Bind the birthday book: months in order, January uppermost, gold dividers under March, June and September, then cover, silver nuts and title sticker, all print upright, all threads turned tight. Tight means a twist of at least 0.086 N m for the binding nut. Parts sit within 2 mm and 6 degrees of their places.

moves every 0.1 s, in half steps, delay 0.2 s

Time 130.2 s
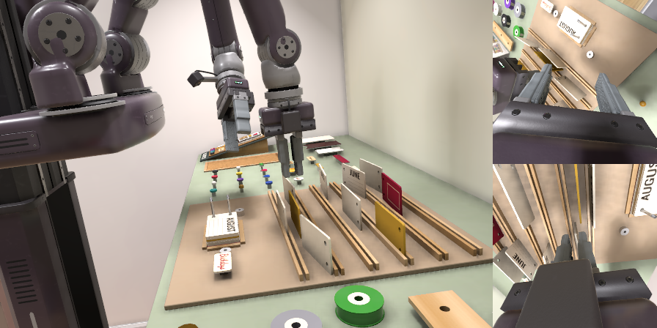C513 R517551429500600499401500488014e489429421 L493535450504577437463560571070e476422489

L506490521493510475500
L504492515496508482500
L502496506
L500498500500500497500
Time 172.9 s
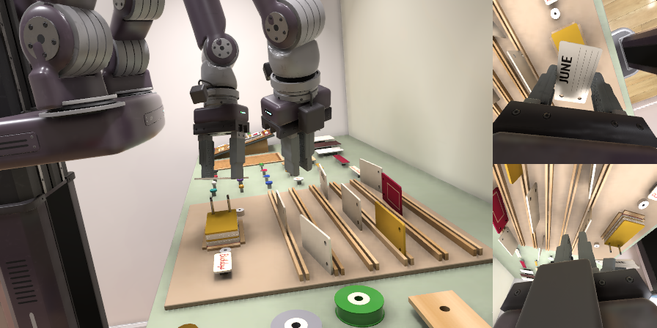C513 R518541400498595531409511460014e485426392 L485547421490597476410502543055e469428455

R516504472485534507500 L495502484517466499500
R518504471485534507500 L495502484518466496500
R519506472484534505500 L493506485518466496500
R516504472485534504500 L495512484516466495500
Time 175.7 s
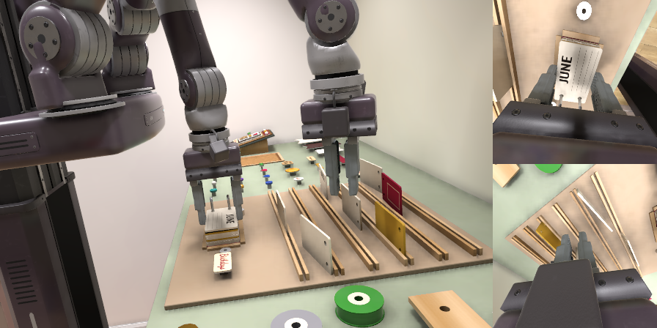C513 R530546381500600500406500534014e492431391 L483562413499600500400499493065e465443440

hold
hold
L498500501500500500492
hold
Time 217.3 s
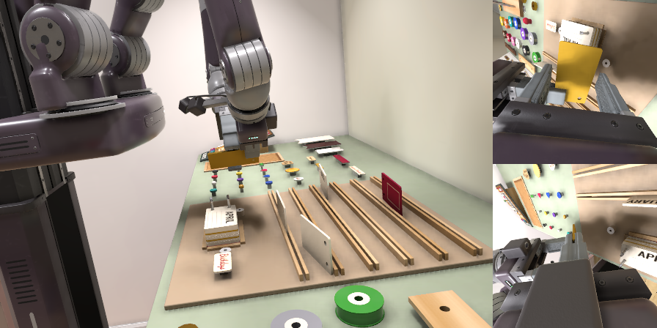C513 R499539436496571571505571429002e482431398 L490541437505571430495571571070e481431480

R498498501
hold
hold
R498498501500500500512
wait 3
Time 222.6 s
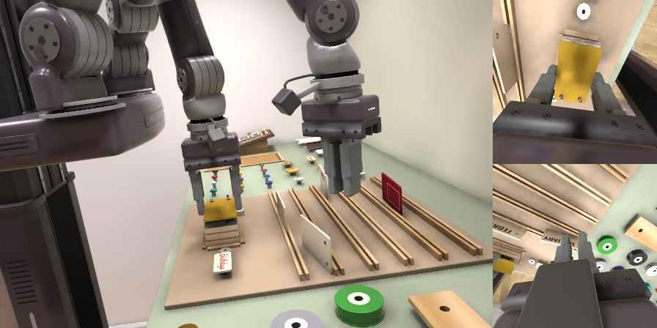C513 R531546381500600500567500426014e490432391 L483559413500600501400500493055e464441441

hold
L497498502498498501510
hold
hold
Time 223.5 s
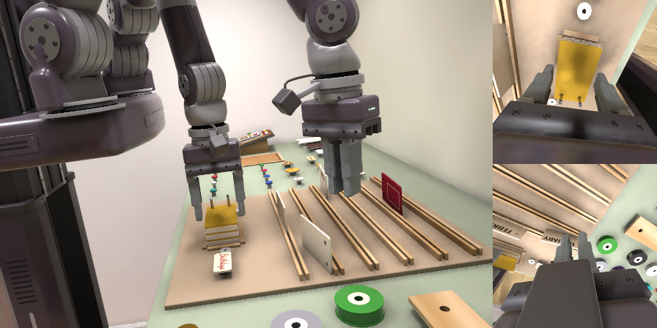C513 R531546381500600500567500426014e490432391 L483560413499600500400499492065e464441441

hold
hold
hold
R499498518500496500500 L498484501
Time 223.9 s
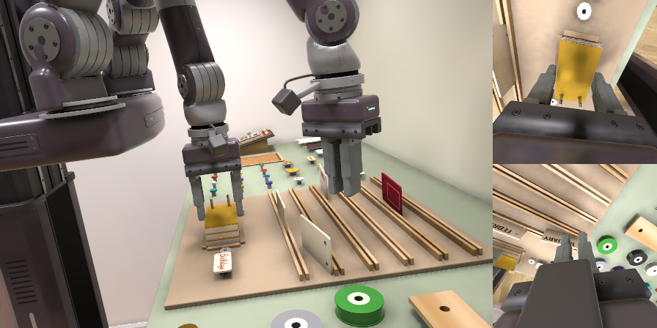C513 R531546381500600500567500426014e490432391 L483560413500600500400500493057e464441441

R501500537500490500500 L497468502
R503500564500484500500 L496450508497502502500
R505500590500478500500 L498440514492506506513
R507500605499474498500 L501450527485512510500
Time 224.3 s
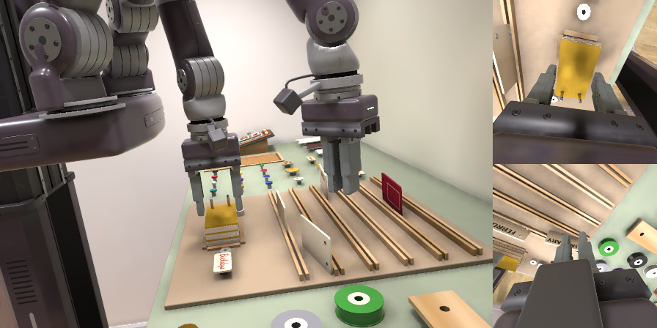C513 R531546384500600500570500429014e490432394 L483557413500600500400500493057e463439442

R506502610500470500500 L500466538480516513500
R506502610500470500500 L501474543476520511500
R507502609502472499500 L502478544471522508500
R506502607502472499500 L505478545467520503500
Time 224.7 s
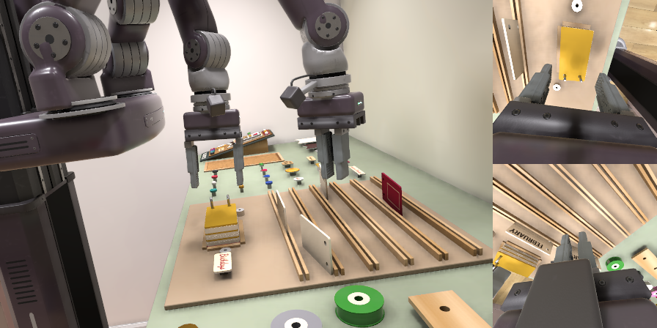C513 R532546406500600499582500443014e491432406 L483547418493599489400493501070e465429451

R505502606503472500500 L505476545466520499500e531478555
R505500606503472500500 L504478543466518496500e531482552
R507502602502474499500 L507478541467516491500
R506502597502474499500 L508478539468516485500
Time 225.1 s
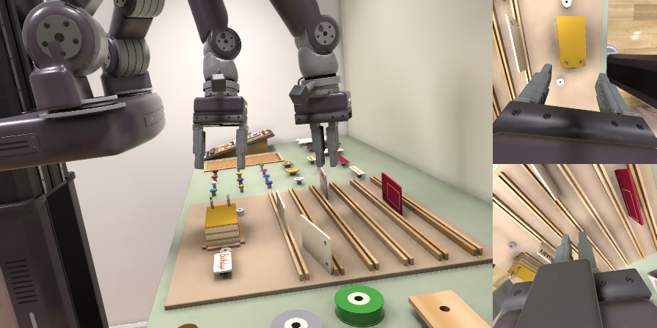C513 R534547432500600499594500465014e493435423 L484541429487593465402493520070e472422466

R505500593502476499500 L507478538468514482500
R504502589502478499500 L509480537470512478500
R505504580503478500500 L509480537473510476500
R503510564503482500500 L507480535474508474500
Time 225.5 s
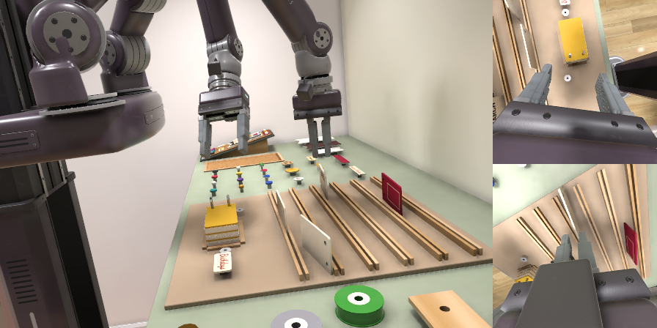C513 R535548451500600499598500481014e492438432 L486537437491584447405508529070e475421475

R502516547502488499500 L508482529479506476500
R503512526500492500500 L505488519486504483500
R501506507e504508505 L500494510494502489500e497506518
R499500498502500499500e500504500 L500496503498502494500e495502507
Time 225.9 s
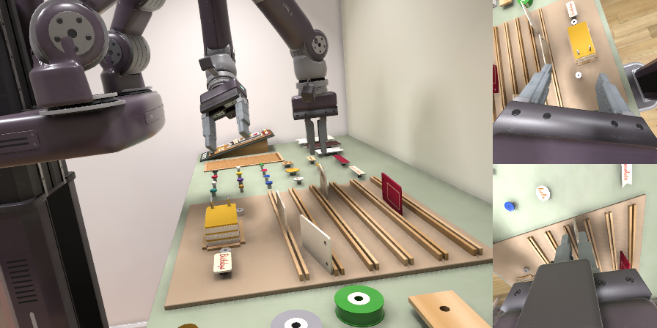C513 R536551465500600499600500494014e493444440 L488533445502573432410532531070e479422486

hold
hold
hold
L497500500
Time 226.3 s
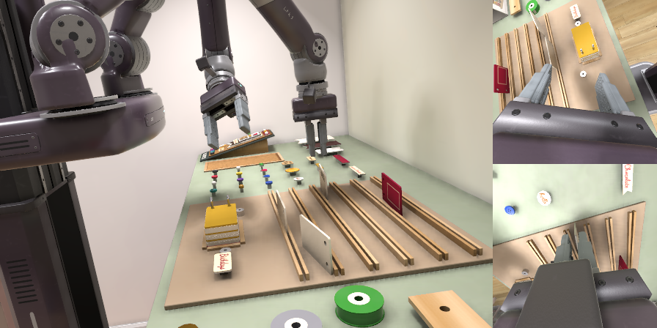C513 R536551466500600499600500495014e493445441 L488532446505570429413537531070e478422489

hold
hold
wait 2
R498504488
R497510480
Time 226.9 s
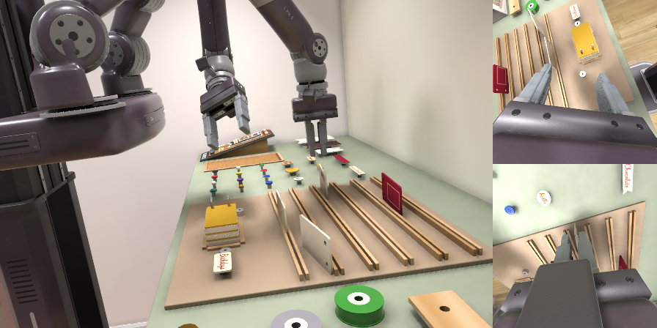C513 R536551466500600500600500495014e493445441 L488532446505571429412537531070e478422489

R498520481
R498530488502500499500
R498534494
R499530498
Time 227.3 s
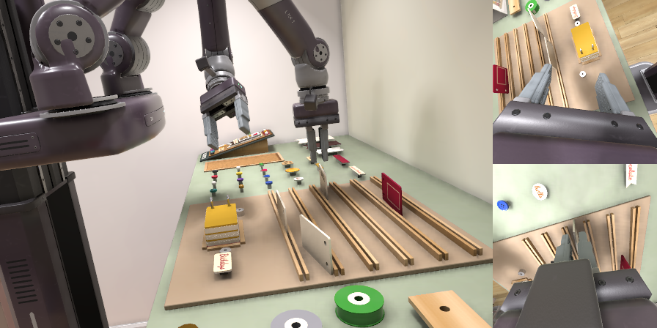C513 R536556463500600500600500495014e494447439 L488532446505571429412537531070e478422489

R497518500
R497508500
hold
hold
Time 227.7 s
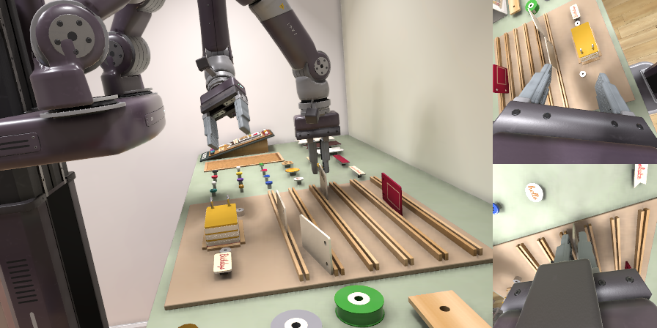C513 R536561463500600500600500495014e495451440 L488532446505571429412537531070e478422489

R499498498500500500486
hold
hold
hold
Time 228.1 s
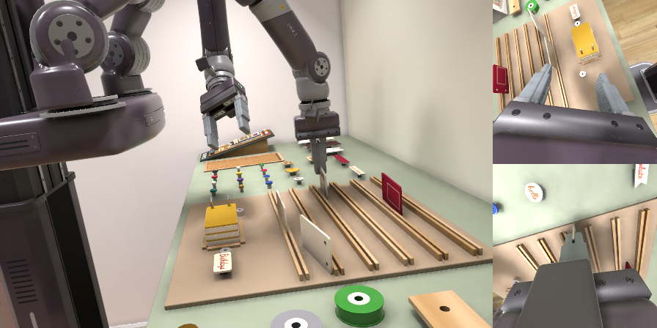C513 R536561462500600500600500495002e496451440 L488532446505571429412537531070e478422489

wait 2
R497480500 L499500498500504497500
R497460500 L499500498501508492500
R497436500 L497498500500516484500
R497418500 L497498500501522479500
R495426497501504502500 L499498498502524473500
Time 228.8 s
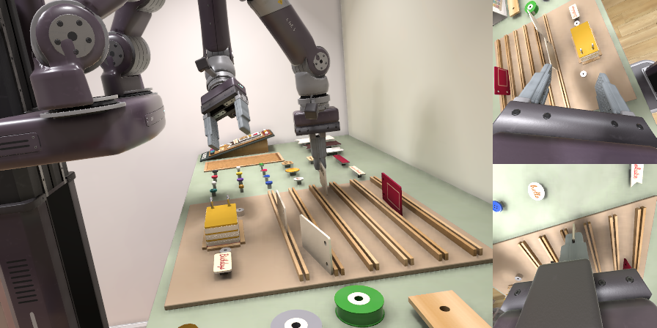C513 R536557462500600500600500495002e494448439 L488532446505571429414539534070e478423489

R489448493504510505500 L499498498502526473500
R480472488506518508500 L499498498502526473500
R473490483509526511500 L499498498502526473500
R469496481513530513500 L496498498502526473500
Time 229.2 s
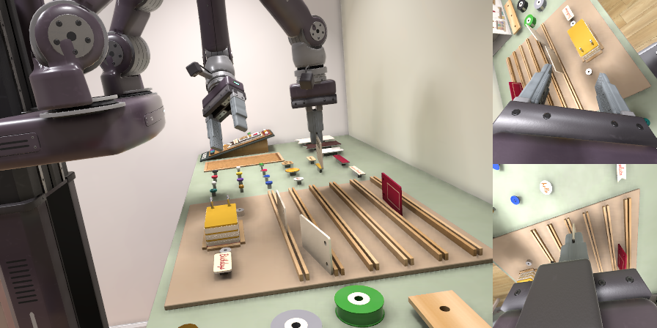C513 R535542462499600502600501491002e490437436 L488532446505570429431554548070e478423489

R467498478513532513500 L497500500502526473500
R465498479513532513500 L497500500503526475500
R467498481512532516500 L499498498503526475500
R467496478512532516500 L499498498502526473500
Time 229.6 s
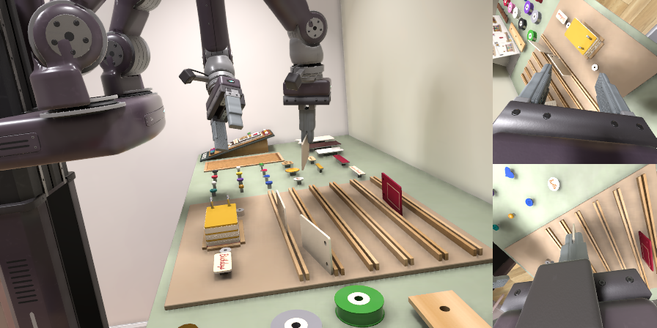C513 R529541458492599511595511470002e489434431 L488532446505570429455565561070e477423489

R467496478514532514500 L499498498502526473500
R467498481513532513500 L497498500501522479500
R468498479511532514500 L497498500502518483500
R468496479512532516500 L500498500501510489500
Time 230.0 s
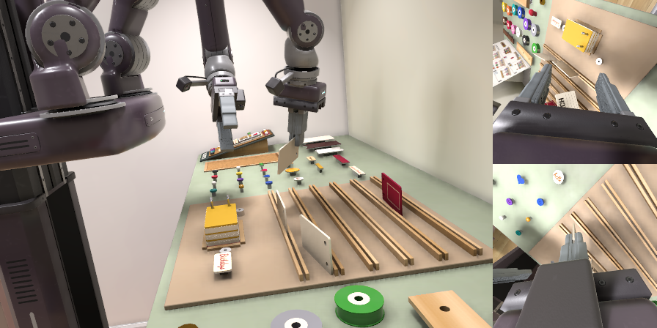C513 R522541453486596524583525449002e488431425 L488532446505571429482570569070e476423489

R468496479512532516500 L499500498501504494500
R469496481514530514500 L497500500499502498500
R469498481514530514500
R469496481514530514500
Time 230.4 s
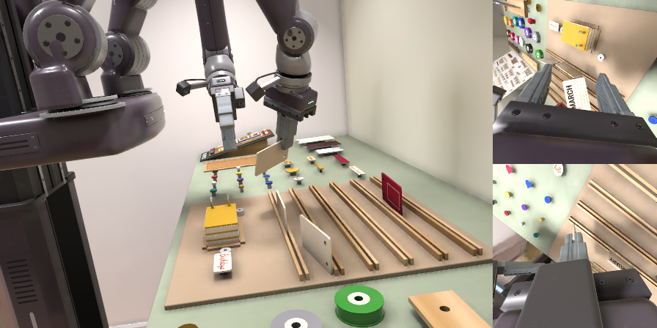C513 R515540449483592536564538434002e487430418 L488532446505571430494571571070e476423489

R468496479514530514500
R468496479514530514500
R469496481514530514500 L498500497
R472496481514530512500 L499506493
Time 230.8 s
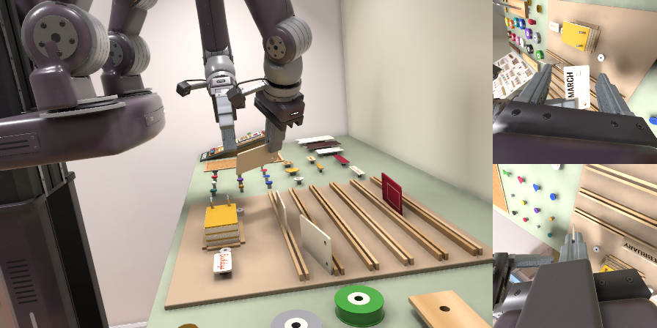C513 R508540443484584552539554425002e485429409 L488532446505570429495571570070e476423489

R472496481516530510500 L498512488
R472496481516528510500 L499512486
R476496483515524509500 L499512486
R482498487511518507500 L498512488
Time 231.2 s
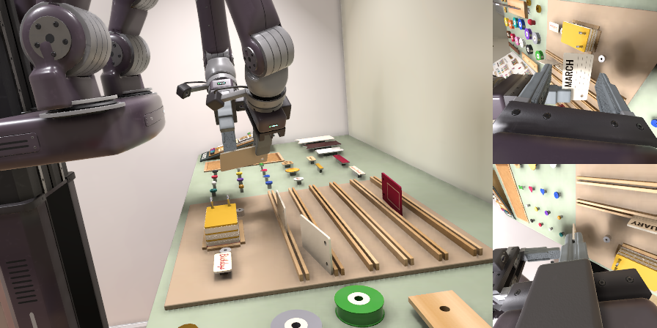C513 R503539440489577563519564425002e484430404 L488534444504570429494571570070e477424487

R489498493505512503500 L499508493
R493498498
R496498501500502500500
hold
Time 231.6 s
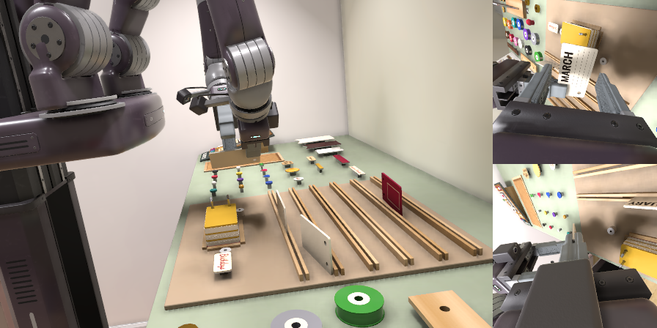C513 R499539437495571570505570429002e482431398 L488536441505570429494571570070e478427485

hold
hold
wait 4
L502504496
L505510491502500499500
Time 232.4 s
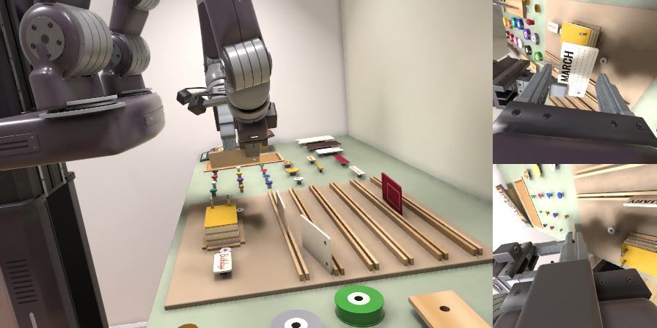C513 R499538437496571570504571429002e482431398 L488536441505570429494571570070e478427485

L506514488
L504514486
L501512489
L499506493
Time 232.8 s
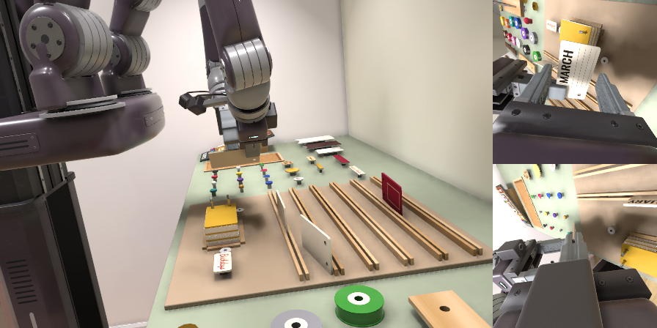C513 R499538437496571570504570429002e482431398 L490540439505571430495570571070e480430482

hold
hold
L498498501500502500481
hold
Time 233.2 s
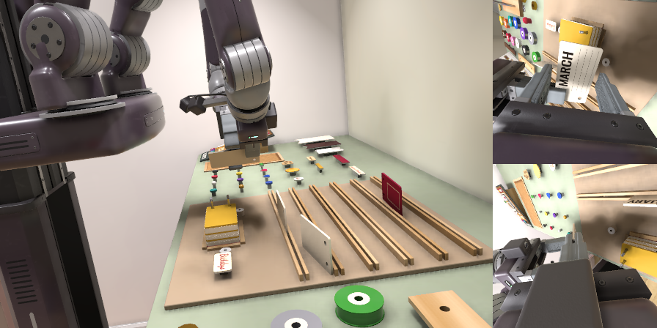C513 R499538437496571570504571429002e482431398 L490541438505571430495570571070e480431481

hold
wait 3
R497500502500500500512
hold
R498498501
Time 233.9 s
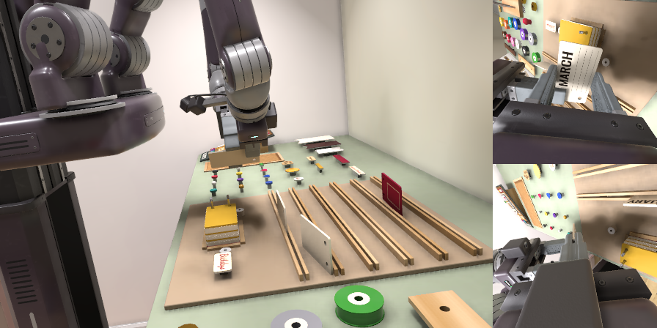C513 R499538436496571570504570429002e482431398 L490541438504571430495570571055e480431481

hold
R498496497
R498490491
R499482483
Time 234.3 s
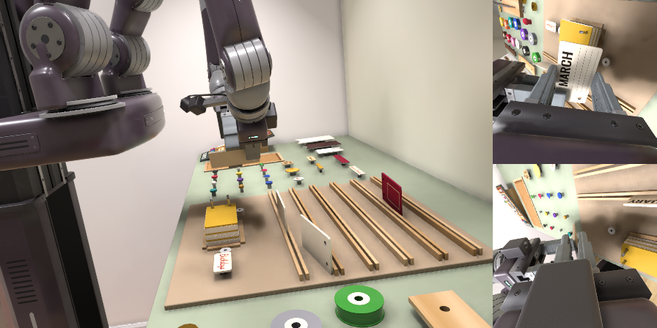C513 R499538437496571570504571429014e482431398 L490541438504571430495570571055e480431481

R500474472498502501500
R504476466495508507500 L497500500501498502500
R508490471491516515500 L495500497503494508500
R510502474487520518500 L494502492507490515500
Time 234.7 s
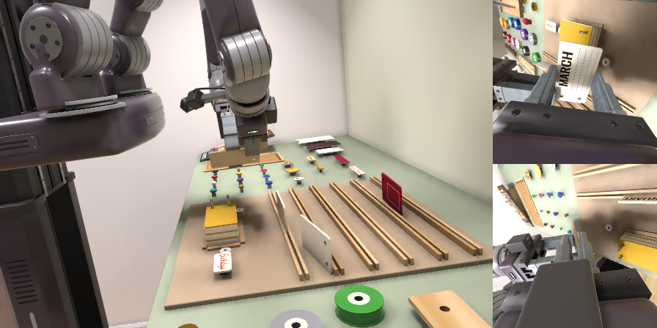C513 R499535432496571570503570429014e480428396 L490541438504571430495570571055e480431481

R510508474485524520500 L493504488510486523500
R510508474484526518500 L490504485514482527500
R507508474484524518500 L490504485516480526500
R507506474484524518500 L490504485516480526500
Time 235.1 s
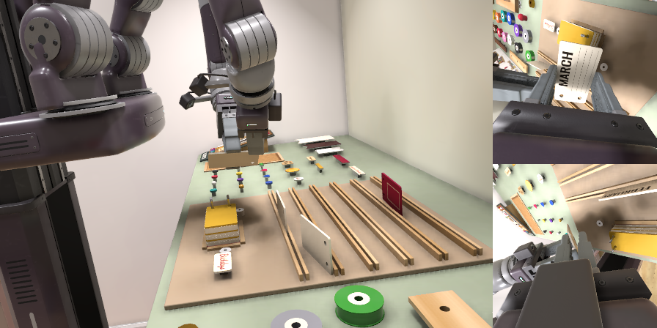C513 R502535425497578563481561423014e479425394 L489542435500576435479564574055e479429477

R509506475485526517500 L490506485516478526500
R510508477485526517500 L490504485517478525500
R510508474484526515500 L490504485517476522500
R510506474484528515500 L492504483519474521500
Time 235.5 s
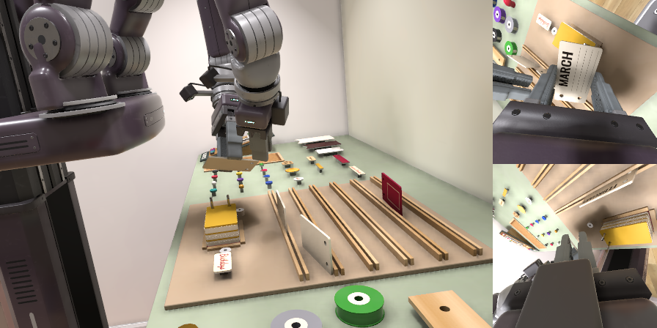C513 R504537420497583555461550423014e480424394 L488543432495582443458550576055e477428472

R509506475486530514500 L492504483521474519500
R509508475484530512500 L492504483519474518500
R509508473483528514500 L493504485520472515500
R509508473484530512500 L492504486521470514500
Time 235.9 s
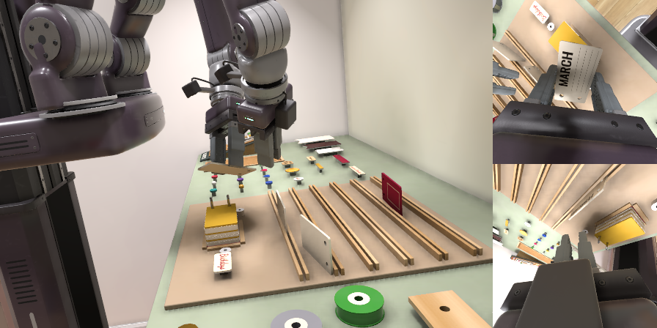C513 R506539414498589546439535429014e481423394 L486544428490588454437530572055e475427466

R510506474483530511500 L492504483520470512500
R510506474483530511500 L492504483519470511500
R510506474485532510500 L493504485520470509500
R510506474483532508500 L493504485521468507500
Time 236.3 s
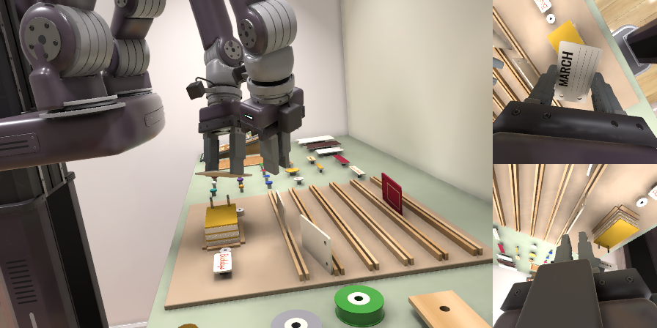C513 R509541407498594533420518443014e483423394 L485546424489594468419511558055e471427459

R509506473483532508500 L493504485519466505500
R509506473485534507500 L493502485518466503500
R510506471484534505500 L495502484520466502500
R510506471482534504500 L495504484520466499500
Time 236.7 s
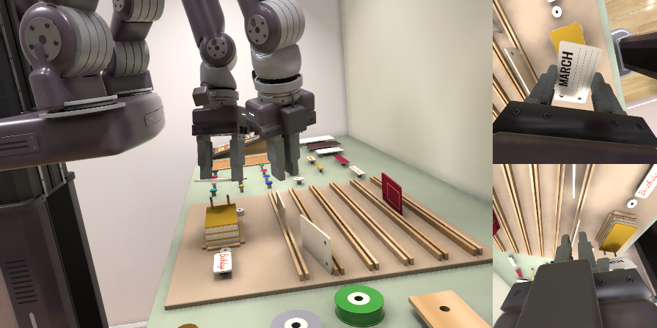C513 R512543401498597524409508460014e485423394 L484547420490597478408500540055e468428455

R512506473482534504500 L493504485518466496500
R510506474484534502500 L493506485516466495500
R510506474484534500500 L495512484516468495500
R507504477487530500500 L497516487512472493500
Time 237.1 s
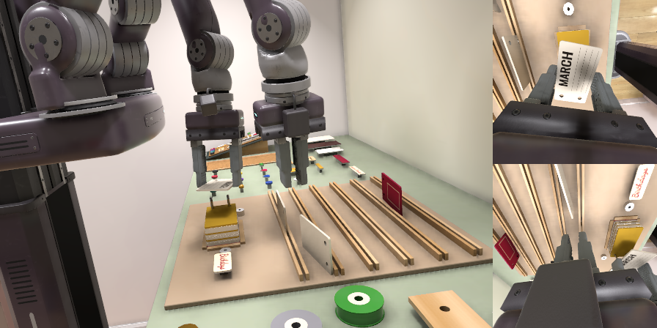C513 R515544395499599512401501485014e487424394 L484548416494599490401496515055e465430449

R506502482490522500500 L497520492506480495500
R503502490493514501500 L495518497503488498500
R500500497 L497510500
R497498500497502500500
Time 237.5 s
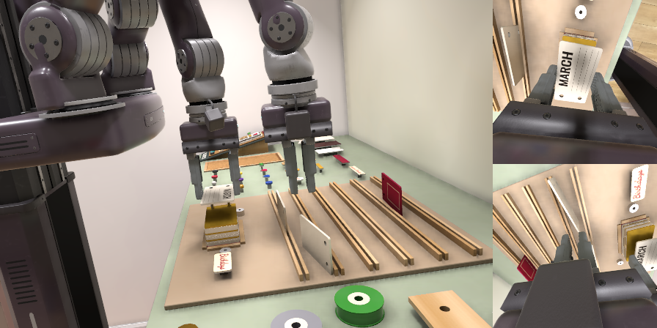C513 R517546389500600503400500506014e488425394 L483552413499600499400499495055e463435444

hold
hold
hold
L497504502
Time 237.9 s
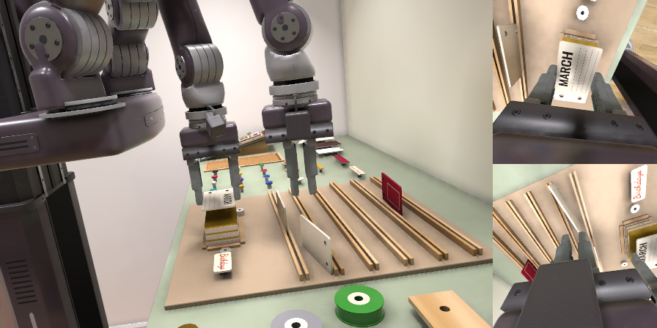C513 R517546389500600500400500509014e489425394 L483553413499600500400499493055e463436443

L497510502
L497516502
L497522502
L498522501
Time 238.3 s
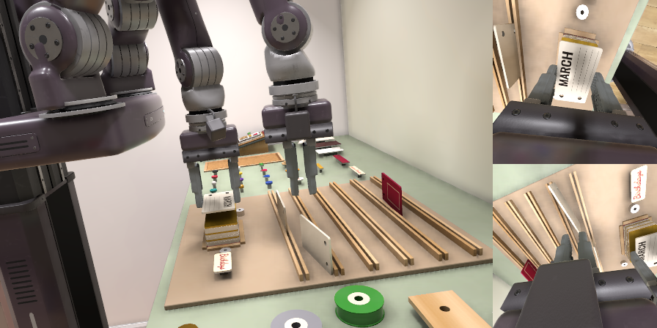C513 R517546389500600500400500509014e489425394 L483556413499600500400499493055e463438442

L498518501
L498510501500500500500
L498502501500500500510
hold
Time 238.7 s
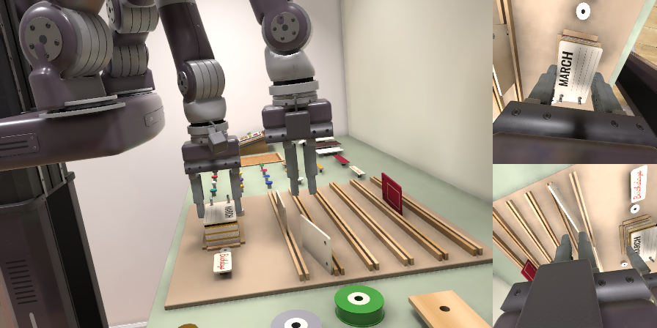C513 R517546388500600500400500509014e489425394 L483560413499600500400499493055e464441441

hold
hold
hold
L498498501500500500492
hold
